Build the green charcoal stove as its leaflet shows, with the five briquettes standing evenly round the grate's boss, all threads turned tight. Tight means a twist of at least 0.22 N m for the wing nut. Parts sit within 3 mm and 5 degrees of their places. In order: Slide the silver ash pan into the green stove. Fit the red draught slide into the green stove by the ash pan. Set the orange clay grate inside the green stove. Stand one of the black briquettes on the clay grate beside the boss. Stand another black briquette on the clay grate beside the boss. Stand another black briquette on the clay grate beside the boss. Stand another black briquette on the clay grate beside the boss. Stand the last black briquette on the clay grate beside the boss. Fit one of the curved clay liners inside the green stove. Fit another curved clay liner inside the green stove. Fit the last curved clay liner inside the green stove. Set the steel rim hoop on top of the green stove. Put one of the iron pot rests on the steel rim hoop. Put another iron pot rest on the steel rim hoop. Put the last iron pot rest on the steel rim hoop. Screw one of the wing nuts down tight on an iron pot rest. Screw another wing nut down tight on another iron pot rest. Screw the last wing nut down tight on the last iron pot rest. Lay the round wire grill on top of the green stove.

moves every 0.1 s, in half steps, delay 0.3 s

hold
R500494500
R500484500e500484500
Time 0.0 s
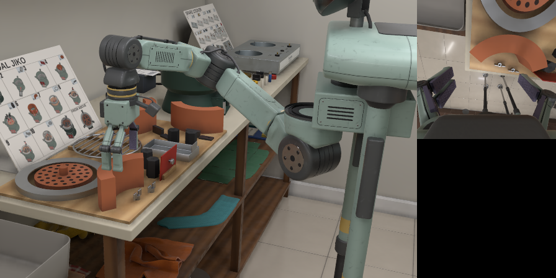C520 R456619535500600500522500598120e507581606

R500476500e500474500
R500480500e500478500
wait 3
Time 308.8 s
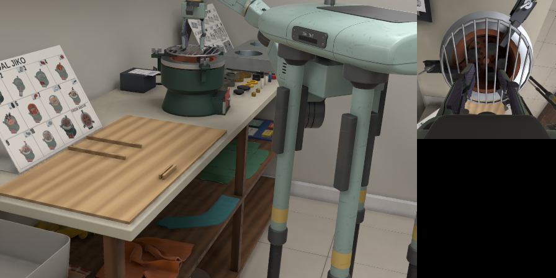C520 R491587743500600500598500480049e558567698

R597494450497500499500e616494489
R599494449e610498483
R597494450e602502476
R592494454e592504471
R576496462e574502474
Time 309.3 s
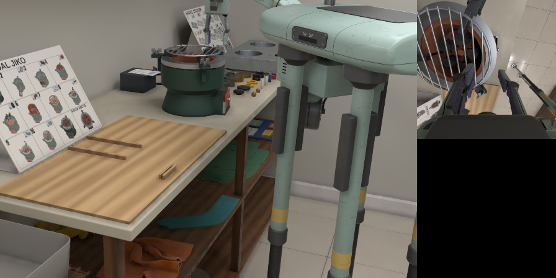C520 R516584731500600501598500480049e588564695

R554498473e551500479
R530498484e527500486
R513500494
hold
hold
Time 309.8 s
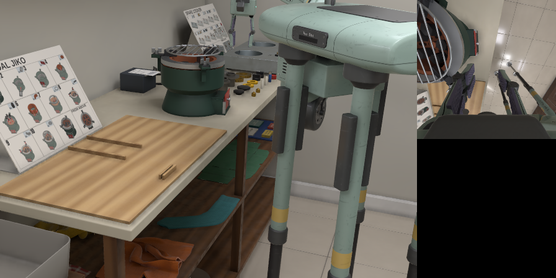C520 R534583723500600501598500480049e606564689

hold
hold
hold
hold
hold
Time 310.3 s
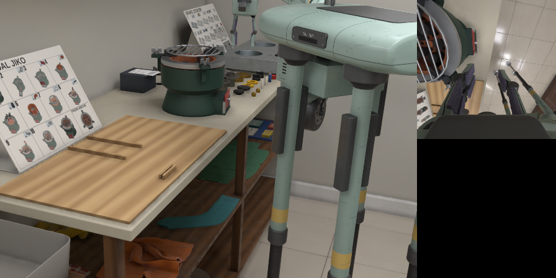C520 R534583723500600500598500480049e606564689

hold
hold
hold
hold
hold
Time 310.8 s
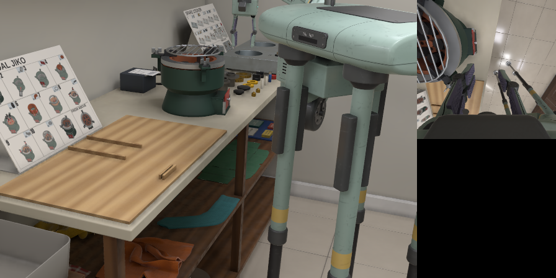C520 R534583723500600500598500480049e606564689

done
